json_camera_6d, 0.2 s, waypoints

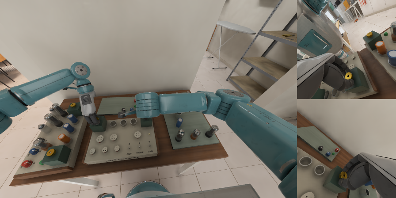R -14 76 506, 0 69 73, 4 -73 69, 18, tips 15 28 125, 21 63 126, 4 60 126. L -257 97 488, 0 68 73, -39 -67 63, 19, tips 14 -30 124, 21 -65 125, 4 -63 125. Base. Head -6 47. Camera 550, 0 -69 -73
{"right": {"position": [-0.014, 0.076, 0.506], "rotation": [-0.999, -0.026, 0.029, 0.039, -0.726, 0.687], "gripper": 0.018, "thumb": [0.015, 0.028, 0.125], "index": [0.021, 0.063, 0.126], "middle": [0.004, 0.060, 0.126]}, "left": {"position": [-0.257, 0.097, 0.488], "rotation": [-0.922, 0.283, -0.265, -0.388, -0.673, 0.630], "gripper": 0.019, "thumb": [0.014, -0.030, 0.124], "index": [0.021, -0.065, 0.125], "middle": [0.004, -0.063, 0.125]}, "base": [0.000, 0.000, 0.000], "head": [-0.108, 0.812]}

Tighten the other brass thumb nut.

{"right": {"position": [-0.014, 0.076, 0.506], "rotation": [-0.978, 0.155, -0.141, -0.209, -0.710, 0.672], "gripper": 0.020, "thumb": [0.015, 0.028, 0.124], "index": [0.022, 0.064, 0.125], "middle": [0.004, 0.061, 0.126]}, "left": {"position": [-0.257, 0.097, 0.488], "rotation": [-0.796, 0.441, -0.415, -0.605, -0.581, 0.543], "gripper": 0.020, "thumb": [0.014, -0.029, 0.124], "index": [0.021, -0.066, 0.125], "middle": [0.004, -0.064, 0.125]}, "base": [0.000, 0.000, 0.000], "head": [-0.108, 0.812]}
